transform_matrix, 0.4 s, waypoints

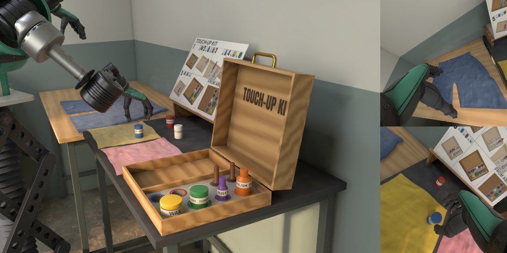R 465 -143 86, 0 0 -100, 95 -32 0, 53, tips 15 13 125, 21 81 125, 4 81 125, -12 81 122, -28 83 109. L 479 287 383, 0 0 -100, -100 1 0, 96, tips 15 12 123, 21 -106 124, 4 -106 125, -13 -107 122, -28 -104 102. Base. Camera -451 -1261 509, 70 64 -31, 66 -75 -3
right matrix: 0.322 0.947 0.003 0.465 0.947 -0.322 -0.003 -0.143 -0.002 0.004 -1.000 0.086; gripper: 0.053; thumb: 0.015 0.013 0.125; index: 0.021 0.081 0.125; middle: 0.004 0.081 0.125; ring: -0.012 0.081 0.122; little: -0.028 0.083 0.109
left matrix: -0.010 -1.000 0.000 0.479 -1.000 0.010 -0.001 0.287 0.001 0.000 -1.000 0.383; gripper: 0.096; thumb: 0.015 0.012 0.123; index: 0.021 -0.106 0.124; middle: 0.004 -0.106 0.125; ring: -0.013 -0.107 0.122; little: -0.028 -0.104 0.102
base: 0.000 0.000 0.000

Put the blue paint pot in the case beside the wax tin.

right matrix: 0.323 0.946 0.014 0.463 0.947 -0.323 -0.004 -0.146 0.000 0.015 -1.000 0.048; gripper: 0.050; thumb: 0.015 0.015 0.124; index: 0.021 0.079 0.125; middle: 0.004 0.079 0.125; ring: -0.012 0.080 0.122; little: -0.028 0.082 0.109
